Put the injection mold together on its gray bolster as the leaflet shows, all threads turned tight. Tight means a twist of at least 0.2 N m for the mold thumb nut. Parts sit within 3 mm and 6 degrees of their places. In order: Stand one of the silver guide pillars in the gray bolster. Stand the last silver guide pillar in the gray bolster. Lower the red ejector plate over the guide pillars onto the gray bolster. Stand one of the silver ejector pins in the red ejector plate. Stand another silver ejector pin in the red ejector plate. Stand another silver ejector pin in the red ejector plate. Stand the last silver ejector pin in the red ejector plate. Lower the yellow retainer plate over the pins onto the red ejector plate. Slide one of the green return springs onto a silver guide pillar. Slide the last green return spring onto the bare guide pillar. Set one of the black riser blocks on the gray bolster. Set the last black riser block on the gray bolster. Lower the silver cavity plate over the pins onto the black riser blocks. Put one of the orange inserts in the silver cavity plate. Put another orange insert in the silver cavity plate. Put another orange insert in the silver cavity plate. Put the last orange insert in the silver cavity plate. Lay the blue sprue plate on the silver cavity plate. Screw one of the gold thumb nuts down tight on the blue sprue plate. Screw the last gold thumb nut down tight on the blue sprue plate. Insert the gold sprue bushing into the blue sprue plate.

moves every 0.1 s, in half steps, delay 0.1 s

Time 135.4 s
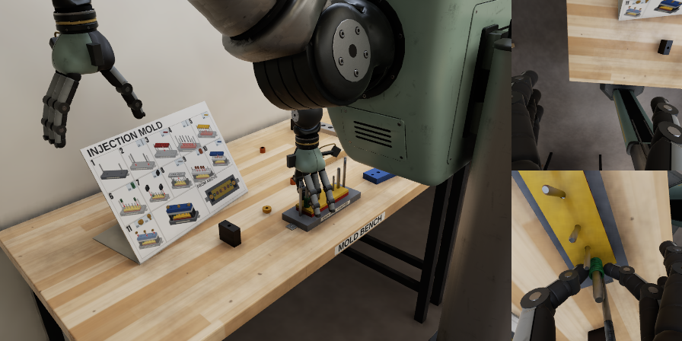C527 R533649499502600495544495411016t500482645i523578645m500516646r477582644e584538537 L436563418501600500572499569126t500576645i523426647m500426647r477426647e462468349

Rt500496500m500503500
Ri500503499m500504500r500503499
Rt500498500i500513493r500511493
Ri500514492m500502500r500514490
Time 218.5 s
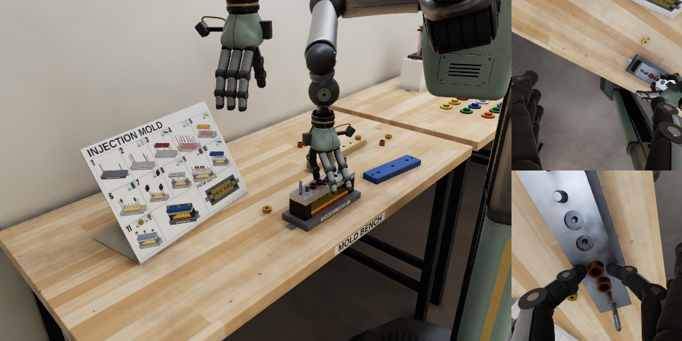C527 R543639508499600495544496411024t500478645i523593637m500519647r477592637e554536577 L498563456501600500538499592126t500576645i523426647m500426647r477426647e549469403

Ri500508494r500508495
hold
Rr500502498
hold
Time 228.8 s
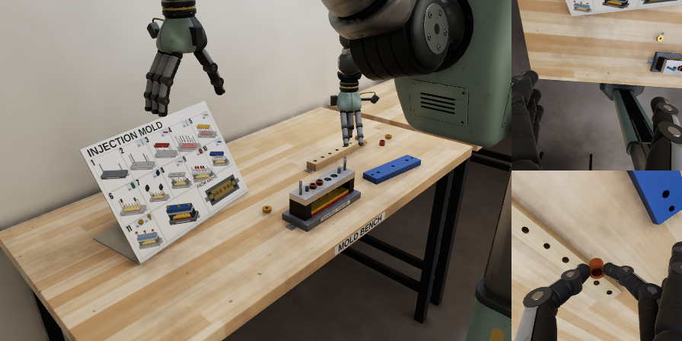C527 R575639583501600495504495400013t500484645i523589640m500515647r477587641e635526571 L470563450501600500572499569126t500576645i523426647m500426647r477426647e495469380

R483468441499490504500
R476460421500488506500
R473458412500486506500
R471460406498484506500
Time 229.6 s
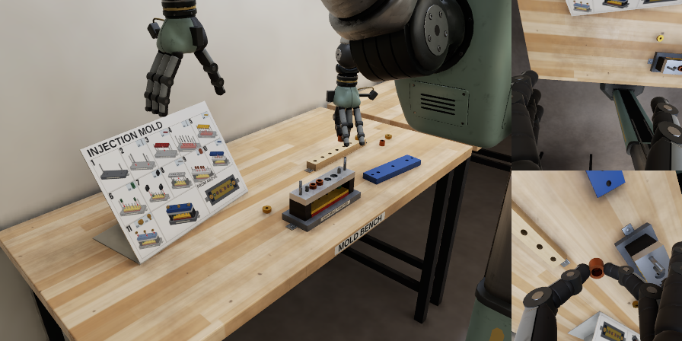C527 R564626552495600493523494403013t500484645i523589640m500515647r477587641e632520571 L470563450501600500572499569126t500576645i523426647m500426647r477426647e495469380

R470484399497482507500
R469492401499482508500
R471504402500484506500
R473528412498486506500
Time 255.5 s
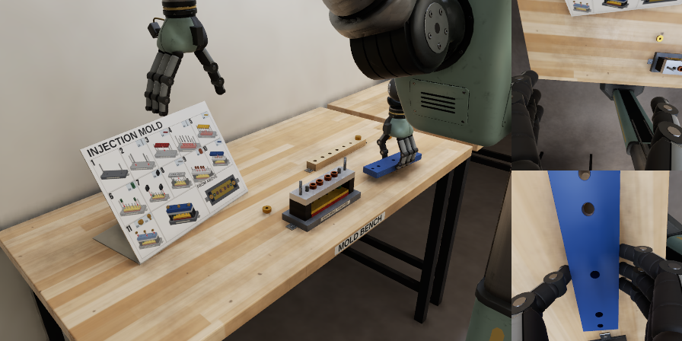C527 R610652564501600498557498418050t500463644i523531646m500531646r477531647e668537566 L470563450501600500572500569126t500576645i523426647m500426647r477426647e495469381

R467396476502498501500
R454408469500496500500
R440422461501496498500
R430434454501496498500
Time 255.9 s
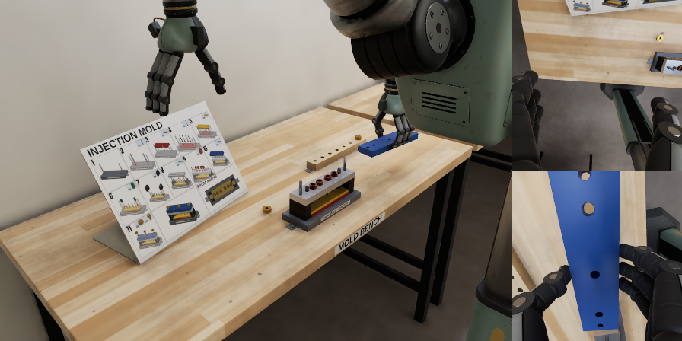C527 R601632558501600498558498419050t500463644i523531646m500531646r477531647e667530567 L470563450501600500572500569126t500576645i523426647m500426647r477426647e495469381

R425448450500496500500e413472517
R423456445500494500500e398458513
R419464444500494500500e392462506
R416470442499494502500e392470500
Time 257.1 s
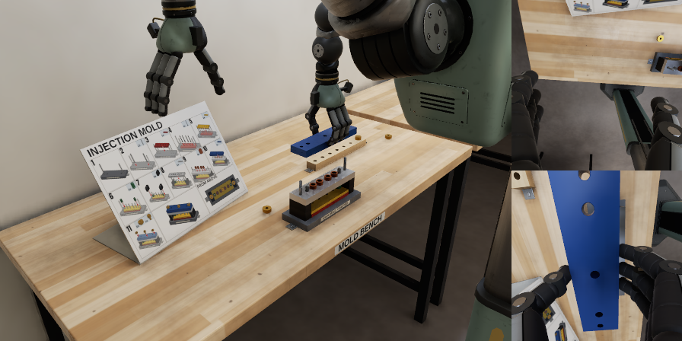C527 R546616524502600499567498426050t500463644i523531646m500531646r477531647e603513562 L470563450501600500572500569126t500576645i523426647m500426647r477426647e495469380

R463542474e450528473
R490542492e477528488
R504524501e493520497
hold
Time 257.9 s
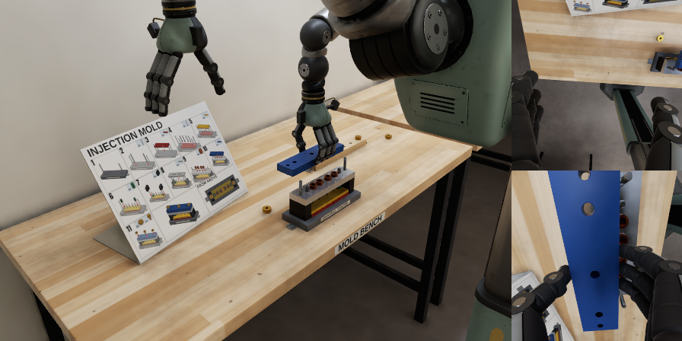C527 R538626519501600499568498427050t500463644i523531646m500531646r477531647e591518556 L470563450501600500572499569126t500576645i523426647m500426647r477426647e495469380

R523498481
R529498477
R529498475
R528496474
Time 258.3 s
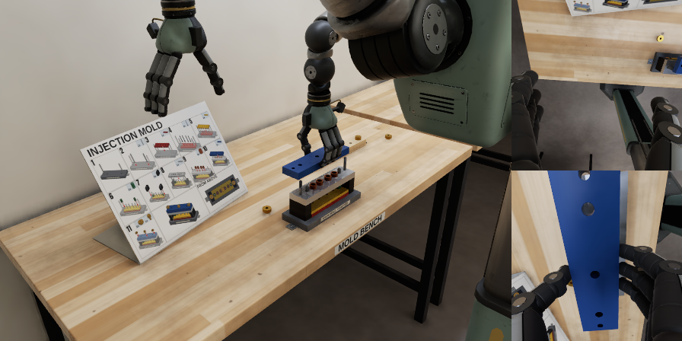C527 R542626515501600499568498427050t500463644i523531646m500531646r477531647e591518556 L470563450501600500572499569126t500576645i523426647m500426647r477426647e495469380

R524496477
R516500487
R509502495
hold
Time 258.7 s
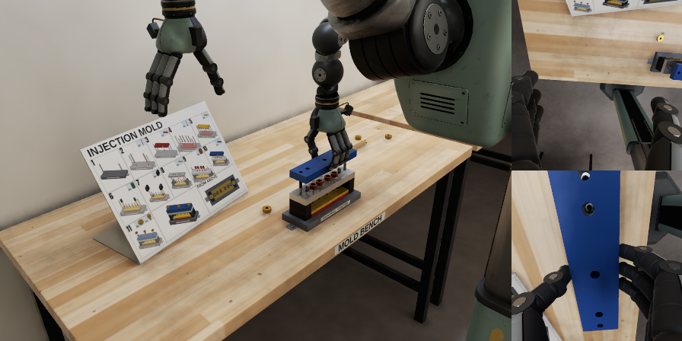C527 R546627511501600499568498427050t500463644i523531646m500531646r477531647e591519557 L470563450501600500572499569126t500576645i523426647m500426647r477426647e495469380

R502496501499498502500
hold
hold
hold
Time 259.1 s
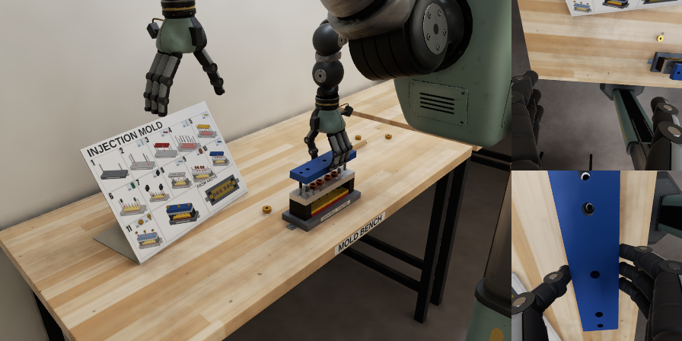C527 R546627511501600498569498428050t500463644i523531646m500531646r477531647e592520557 L470563450501600500572499569126t500576645i523426647m500426647r477426647e495469380

hold
hold
R504496501
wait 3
R504494500500502500500
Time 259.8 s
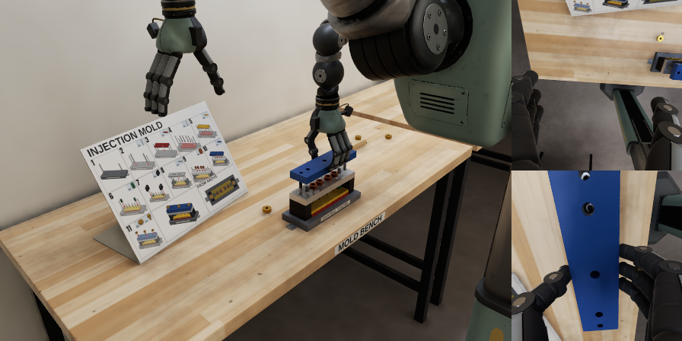C527 R546627511501600498569498428050t500463644i523531646m500531646r477531647e592520557 L470563450501600500572499569126t500576645i523426647m500426647r477426647e495469380

hold
R502498501
R502502501
R503504499
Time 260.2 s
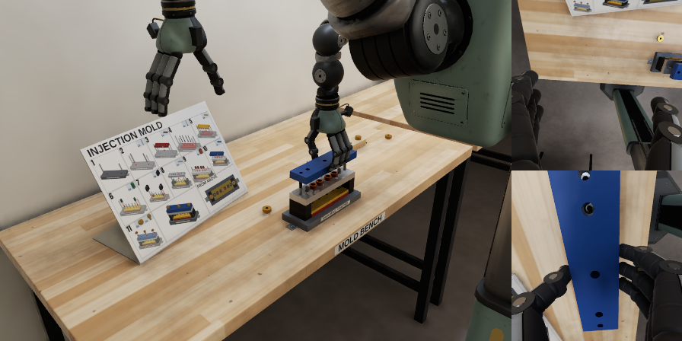C527 R546628511501600498568498427050t500463644i523531646m500531646r477531647e592520557 L470563450501600500572499569126t500576645i523426647m500426647r477426647e495469380

R503508499
R504514500
R504518500
R504518500
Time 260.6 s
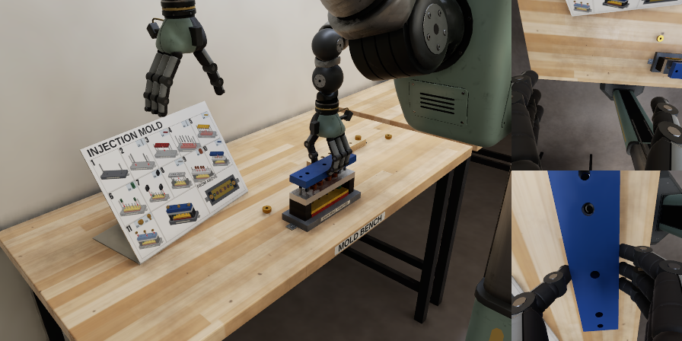C527 R546631511501600498568498427050t500463644i523531646m500531646r477531647e591522557 L470563450501600500572499569126t500576645i523426647m500426647r477426647e495469380

R503514499
hold
hold
hold
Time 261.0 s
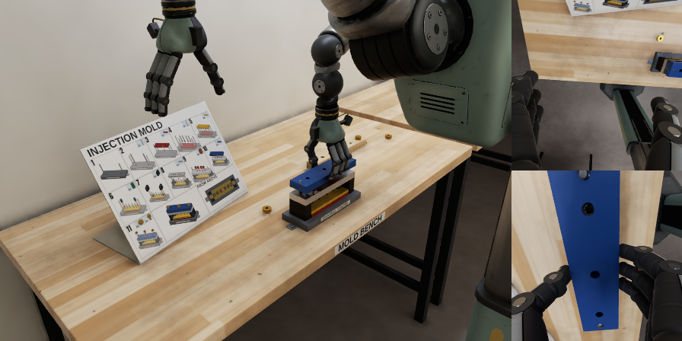C527 R546634511501600498568498427050t500463644i523531646m500531646r477531647e591524557 L470563450501600500572499569126t500576645i523426647m500426647r477426647e495469380

hold
R504498500
R505502498
R505506498
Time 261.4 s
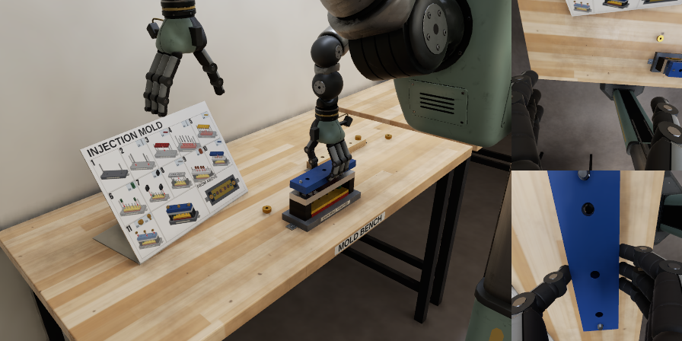C527 R546635511501600498568498427050t500463644i523531646m500531646r477531647e591525557 L470563450501600500572499569126t500576645i523426647m500426647r477426647e495469380

R505508498e495502496
hold
hold
hold
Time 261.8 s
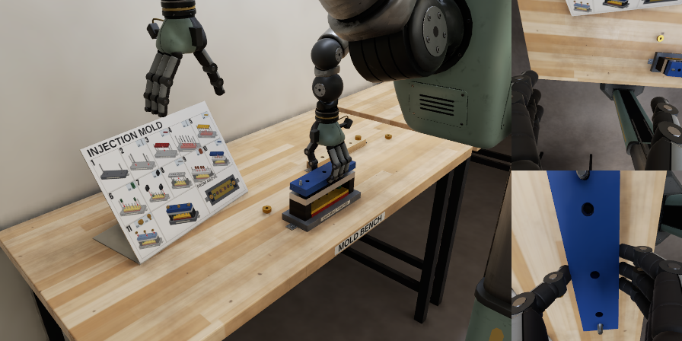C527 R546636511501600499568499427050t500463644i523531646m500531646r477531647e590525556 L470563450501600500572499569126t500576645i523426647m500426647r477426647e495470380

hold
R504494500498502499500
R504490500
R504492500497500501500
R505496498
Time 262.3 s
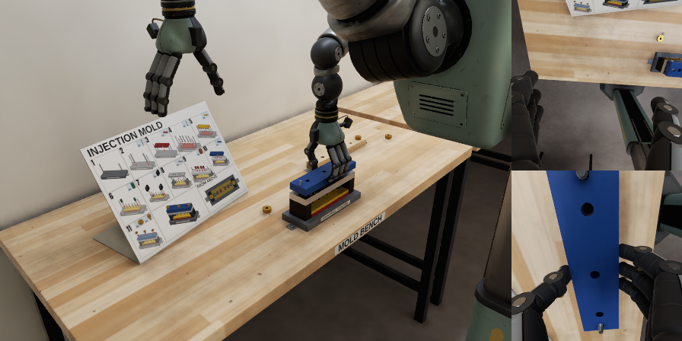C527 R546635511501600498568498427050t500463644i523531646m500531646r477531647e590525556 L470563450501600500572499569126t500576645i523426647m500426647r477426647e495469380

R507498499
R506498500
R504498501
R504498501
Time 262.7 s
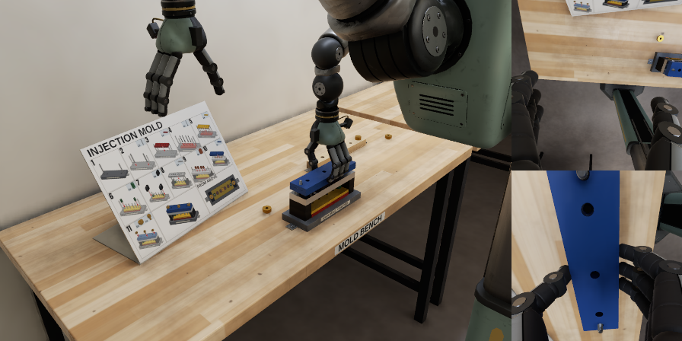C527 R546636511501600497568497427050t500463644i523531646m500531646r477531647e591525557 L470563450501600500572499569126t500576645i523426647m500426647r477426647e495469380

hold
R502498501
R503500499
R503500497
R505500498
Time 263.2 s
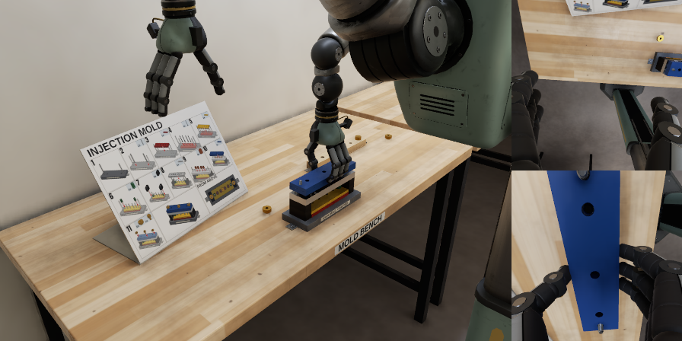C527 R546636511501600497568497427050t500463644i523531646m500531646r477531647e591525557 L470563450501600500572499569126t500576645i523426647m500426647r477426647e495469380

hold
hold
R504496500
hold
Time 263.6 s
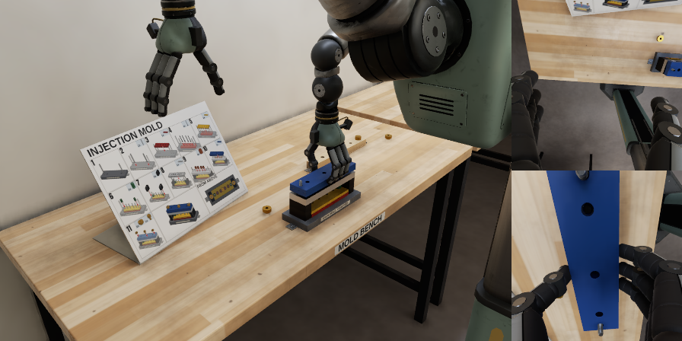C527 R546637511501600497568497427050t500463644i523531646m500531646r477531647e591526557 L470563450501600500572499569126t500576645i523426647m500426647r477426647e495469380

hold
hold
R504500500
R504506500
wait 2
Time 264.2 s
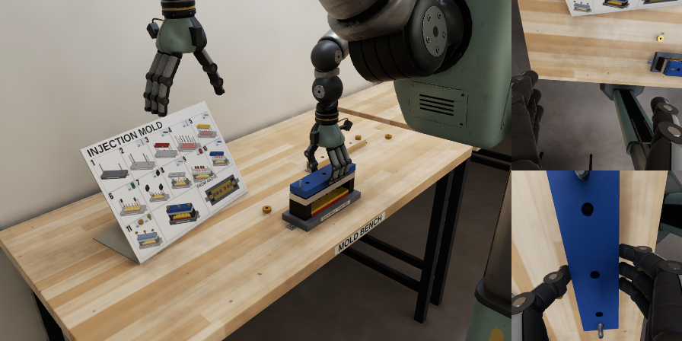C527 R546638511501600497568497427050t500463644i523531646m500531646r477531647e591527557 L470563450501600500572499569126t500576645i523426647m500426647r477426647e495469380

hold
R504500500t500521495i500491498r500491498
Rt500516499i500498501m500494500r500498501
Rt500497505i500525504m500511504r500524503
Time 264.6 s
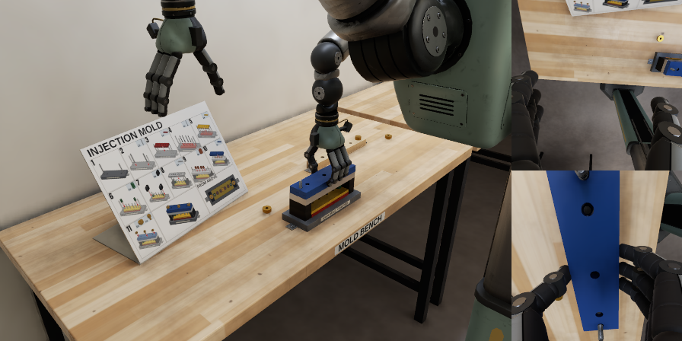C527 R546638511501600497568497427050t500463644i523531646m500531646r477531647e591527557 L470563450501600500572499569126t500576645i523426647m500426647r477426647e495469380

Rt500474504i500556493m500529503r500555493
Rt500463500i500564482m500535500r500564482
Rt500467497r500541484
Rt500482496i500520488m500518496r500518489
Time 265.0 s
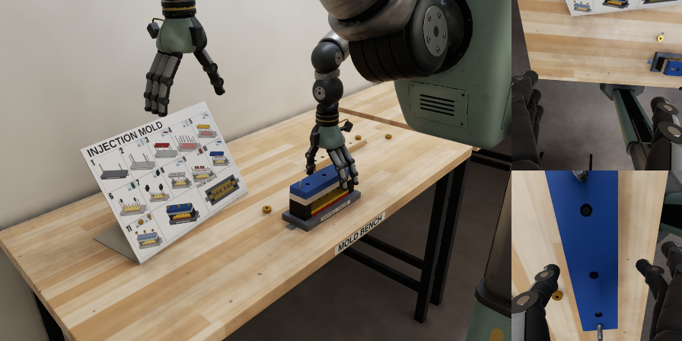C527 R546638511501600497568497427105t500438649i523588639m500561650r477587640e591527557 L470563450501600500572499569126t500576645i523426647m500426647r477426647e495469380

Rt500491497i500509493r500508495
Rt500494498
R502494501t500499498m500499499r500505496
R502474501t500504499i500502499m500494500
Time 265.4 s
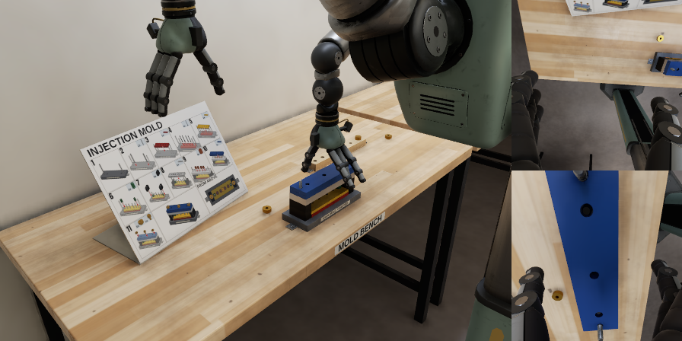C527 R546638511501600497568497427126t500424646i523601630m500573647r477600631e591527557 L470563450501600500572499569126t500576645i523426647m500426647r477426647e495469380

R500452500500498500500t500508499m500491500
R492444499500486500500t500509499m500490500
R482450497502474501500t500510500m500490500
R474466496502466501500t500509500m500490500
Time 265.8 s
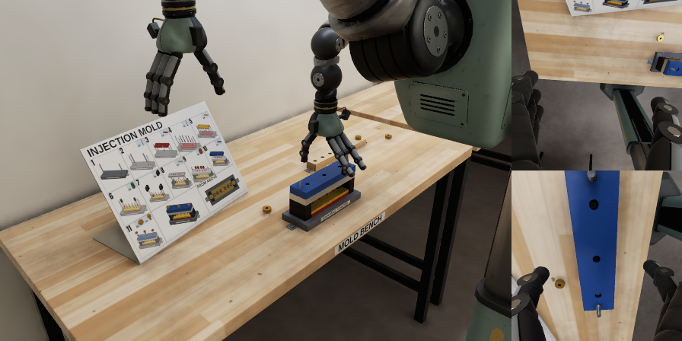C527 R545629511501600497573498432110t500434645i523603629m500562647r477599632e592522557 L470563450501600500572499569126t500576645i523426647m500426647r477426647e495469380

R469482496500464500500t500508500m500489500e476476479
R470492499499464502500t500506500m500489500
R470498499501462503500t500506500m500489500
R473502498500462500500t500507500m500489500
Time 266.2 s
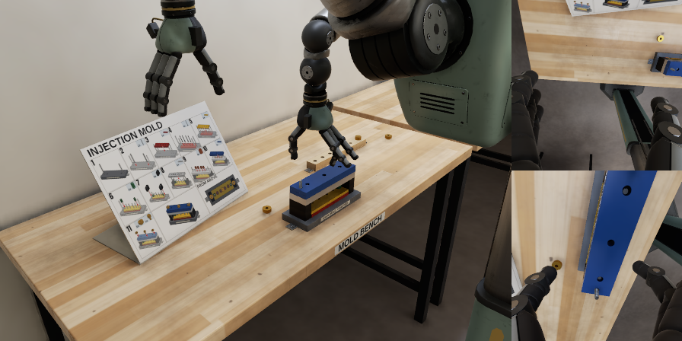C527 R537625511501600498589499454089t500443645i523603629m500549647r477599632e587516553 L470563450501600500572499569126t500576645i523426647m500426647r477426647e495469380

R473502498499464502500t500508499m500488500
R471502497501464503500t500509499m500488500
R470502499502464501500t500509500m500488500
R470502499500464500500t500509500m500489500
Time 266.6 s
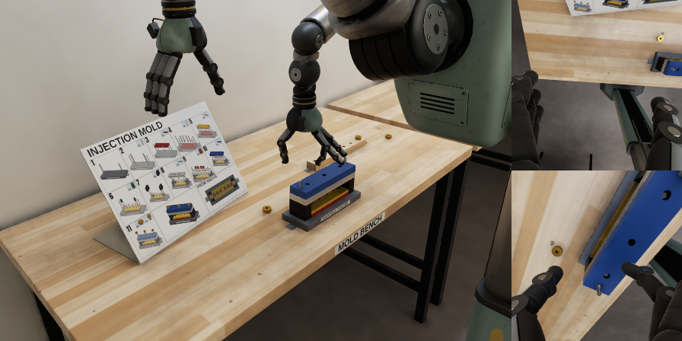C527 R530626510501600499598499482067t500451645i523603629m500535647r477599632e582515549 L470563450501600500572499569126t500576645i523426647m500426647r477426647e495469380

R473502498499464502500t500509500m500495500
R473502498501464503500t500509500m500496500
R473502498501464503500t500510500
R471502497499464502500t500511500
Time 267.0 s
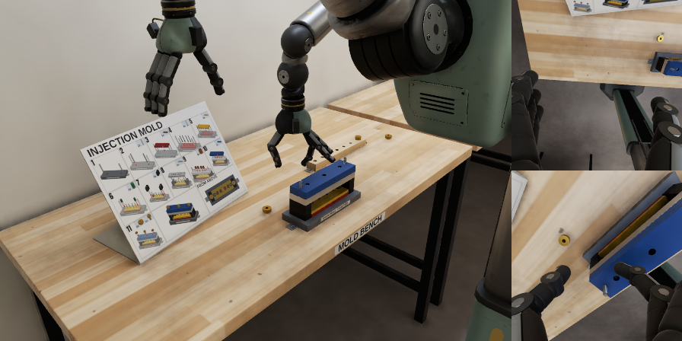C527 R523627510500600499600500510049t500461645i523603629m500527647r477599632e577515544 L470563450501600500572499569126t500576645i523426647m500426647r477426647e495469380

R471502497500464500500t500501500m500498500
R472502500502464501500t500506499i500498501m500489497r500502498
R470504499501464503500t500502500i500499500m500499500r500504497e478492469
R471510497499464502500t500505500i500501499m500502500e476502469
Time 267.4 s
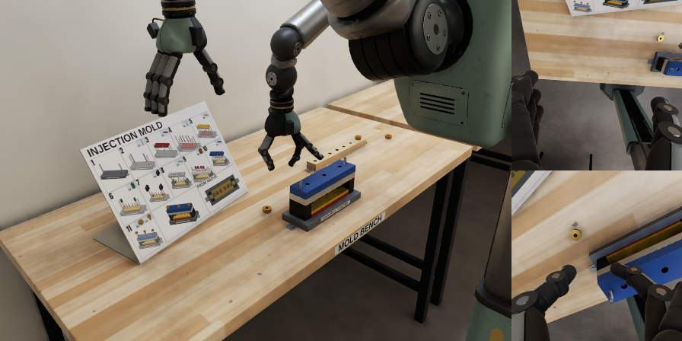C527 R516628510500600499593500537036t500467645i523601630m500521646r477598633e573514539 L470563450501600500572499569126t500576645i523426647m500426647r477426647e495469380

R473518498500462500500t500502500i500502499m500502501
R473536498502464501500t500504500m500503500e476538475
R471556497501466503500e479566483
R477578497499472502500m500502500e482590486
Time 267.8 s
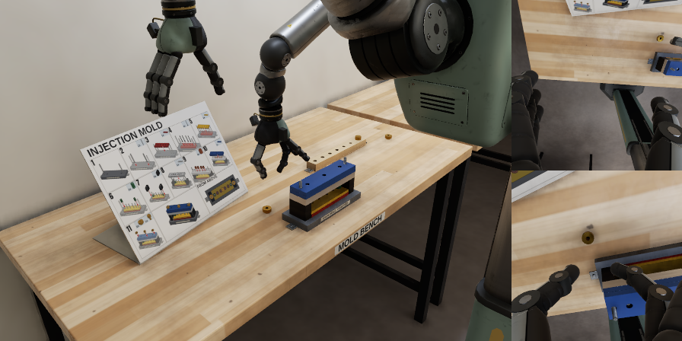C527 R509634509500600500579500561036t500471645i523603629m500525646r477602629e568517533 L470563450501600500572499569126t500576645i523426647m500426647r477426647e495469381

R487590499500482500500t500501500e484598481
R496580499500490500500e492584482
R503558499e500566489
R503530499501500503500
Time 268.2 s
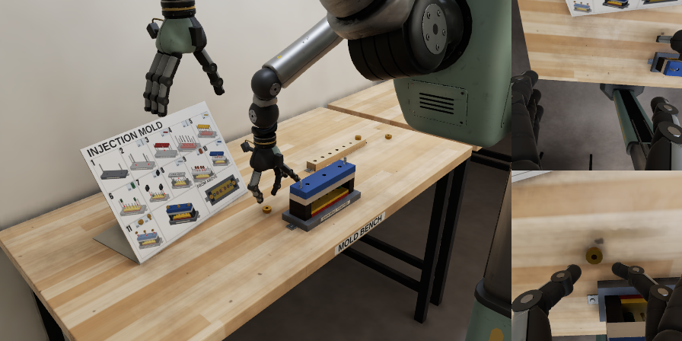C527 R506652510501600500571500571036t500472645i523602629m500526646r477602629e565536529 L470563450501600500572499569126t500576645i523426647m500426647r477426647e495469381

hold
hold
hold
R500502500500506500500
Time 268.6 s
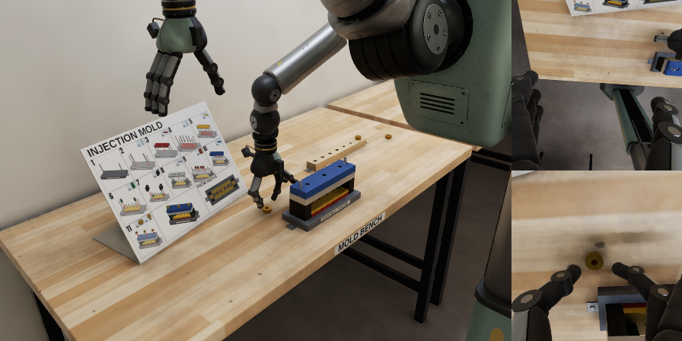C527 R506655509500600500571500571036t500472645i523602629m500526646r477602629e565540529 L470563450501600500572499569126t500576645i523426647m500426647r477426647e495469380

R498508499500508500500
R501512498500506500500
R503514499
R504516501
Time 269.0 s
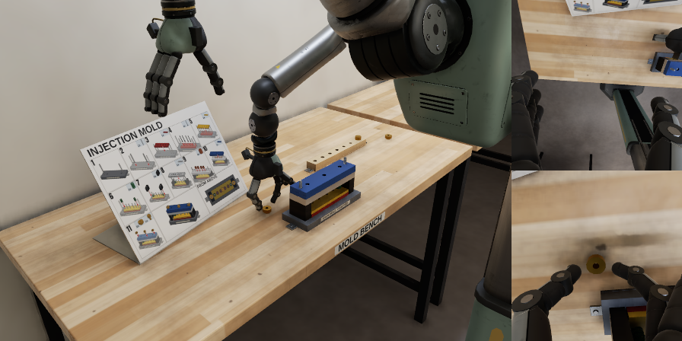C527 R506657509500600500574500568036t500472645i523602629m500526646r477602629e565542528 L470563450501600500572499569126t500576645i523426647m500426647r477426647e495469380

R504514501
R504508500
hold
hold
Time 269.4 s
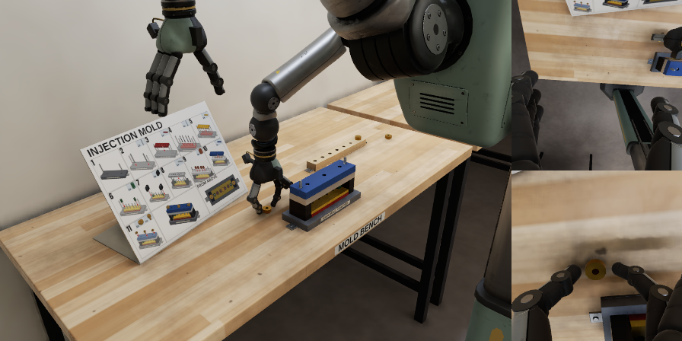C527 R506660509500600500574500567036t500472645i523602629m500526646r477602629e565544527 L470563450501600500572499569126t500576645i523426647m500426647r477426647e495469380

Rt500502500m500499500
R502498501t500505500m500496500
hold
Rt500505500m500496500
Rt500505500m500496500
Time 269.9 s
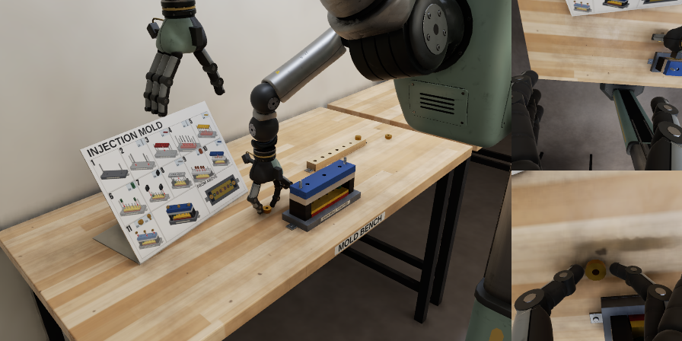C527 R506660509500600500574500567029t500476645i523602629m500522646r477602629e564544527 L470563450501600500572499569126t500576645i523426647m500426647r477426647e495469380

Rt500505500m500496500
Rt500505500m500496500
Rt500501500m500496500
Rt500502499m500496499r500499501
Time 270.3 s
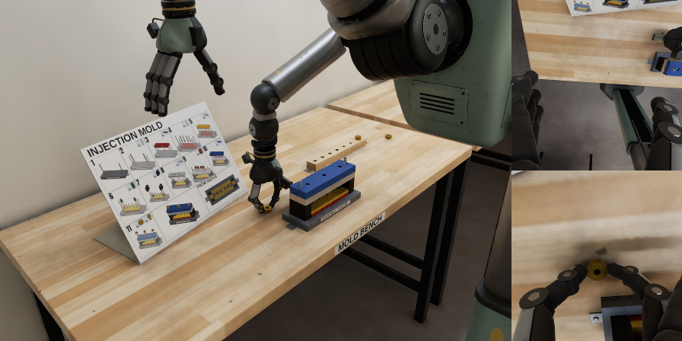C527 R506660509500600500574500567022t500480645i523602629m500520647r477602629e564544527 L470563450501600500572499569126t500576645i523426647m500426647r477426647e495469380

Rt500505498i500497502m500491497r500496503
Rt500508497i500493506m500489496r500494505
Ri500492507r500494505
Rt500509497i500493505m500489496r500494505
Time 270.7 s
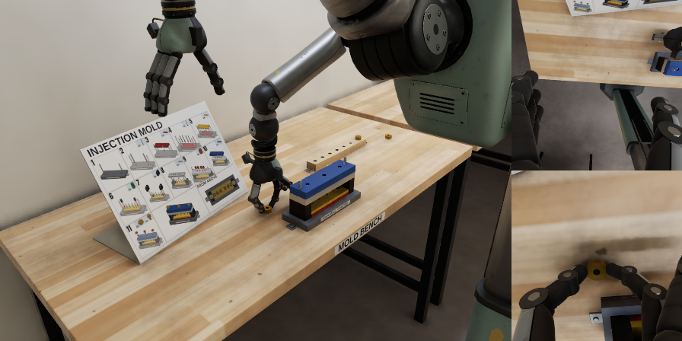C527 R506660509500600500574500567020t500480645i523596635m500518646r477598633e564544527 L470563450501600500572499569126t500576645i523426647m500426647r477426647e495469380

Ri500495504r500494505
Ri500496503r500493505
R504492500i500495503r500494504
R504470500500498500500i500497502
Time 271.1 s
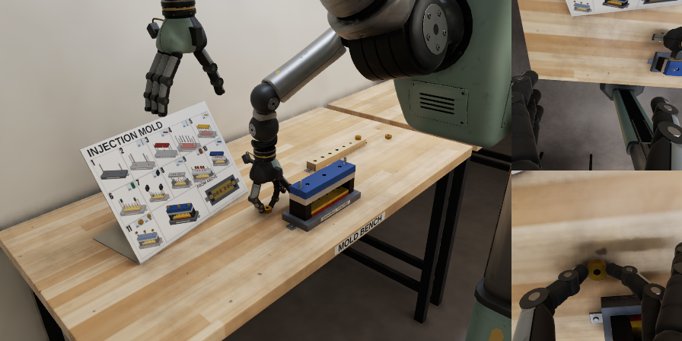C527 R506660509500600500574500568019t500481645i523591639m500518646r477591639e564544527 L470563450501600500572499569126t500576645i523426647m500426647r477426647e495469380

R506446500500494500500r500496502
R513426494500484500500i500498501r500496502
R521418491500474500500t500508498i500498501r500496502
R523428490500466500500r500495502
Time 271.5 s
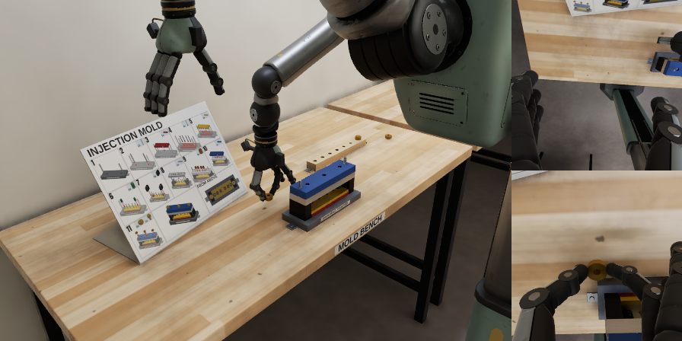C527 R507647509500600500568500574019t500481645i523587641m500518646r477585642e566537530 L470563450501600500572499569126t500576645i523426647m500426647r477426647e495469380

R524446488500462500500i500498501r500495502
R526462489500464500500i500497501r500495502
R524468488500464500500
R524470488500464500500i500497501r500497501
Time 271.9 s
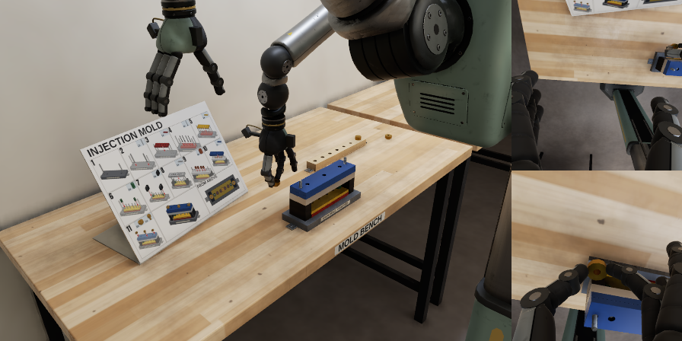C527 R512636506499600501545500589019t500481645i523583643m500518646r477580644e568525535 L470563450501600500572499569126t500576645i523426647m500426647r477426647e495469380

R524472488500462500500i500496502
R526474489500462500500i500495502
R526474489500464500500
R523474490500464500500
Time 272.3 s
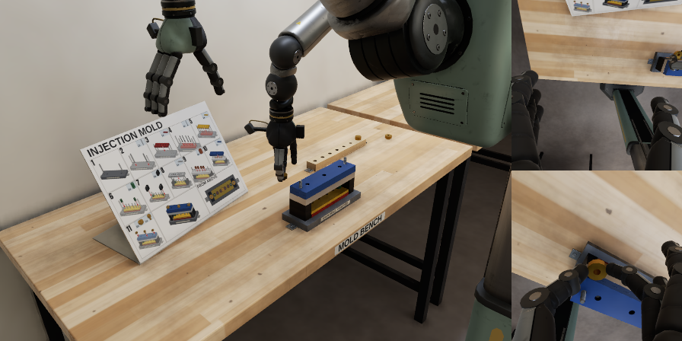C527 R517631503499600501518500598019t500481645i523579645m500518646r477577645e570518536 L470563450501600500572499569126t500576645i523426647m500426647r477426647e495469380

R524474488500464500500
R524472488500464500500
R524472488500464500500
R523474490500464500500
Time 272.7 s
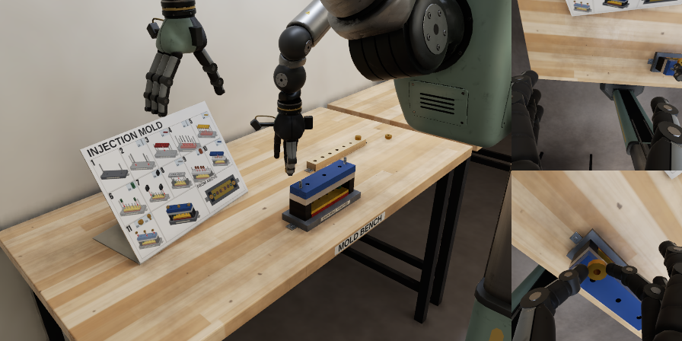C527 R521625501499600501490499599019t500481645i523577645m500518646r477577645e572511537 L470563450501600500572499569126t500576645i523426647m500426647r477426647e495469381

R526476489500462500500
R526478489500462500500
R524482488500464500500
R524492488500464500500
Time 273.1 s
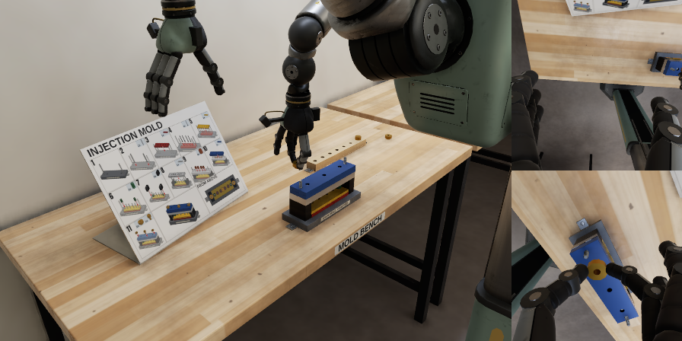C527 R526620498498600500462499592019t500481645i523577645m500518646r477577645e574505537 L470563450501600500572499569126t500576645i523426647m500426647r477426647e495469381

R522506489500466500500
R516524493500478500500
R510538497500490500500e486522492
R504528500e490514494
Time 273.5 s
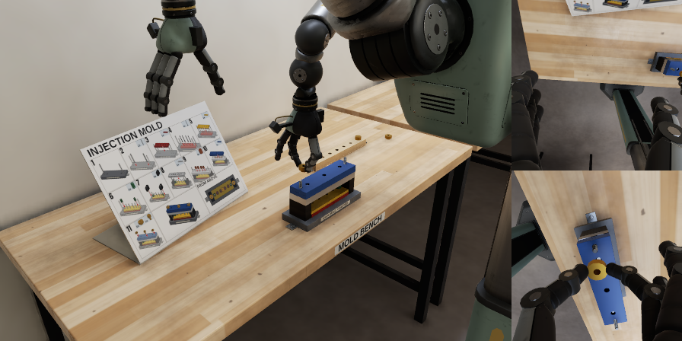C527 R529623496498600500444499583019t500481645i523577645m500518646r477577645e574504536 L470563450501600500572499569126t500576645i523426647m500426647r477426647e495469381

hold
hold
hold
R500500496
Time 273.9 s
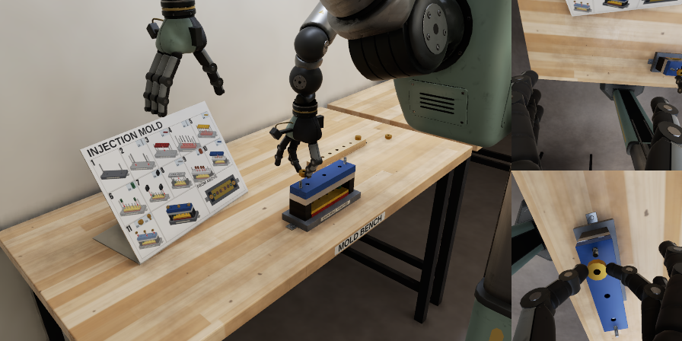C527 R529626496498600500443499582019t500481645i523577645m500518646r477577645e573505535 L470563450501600500572499569126t500576645i523426647m500426647r477426647e495469381

R495504491501500496500
R493504491500500494500
R493504491500500496500
R496502494
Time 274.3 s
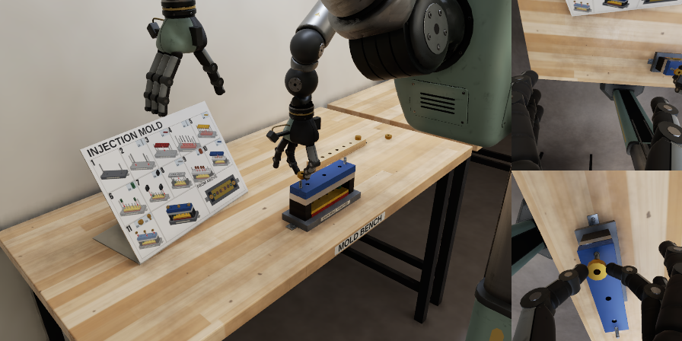C527 R528627495501600500443500582019t500481645i523577645m500518646r477577645e570506533 L470563450501600500572499569126t500576645i523426647m500426647r477426647e495469381

hold
hold
hold
hold
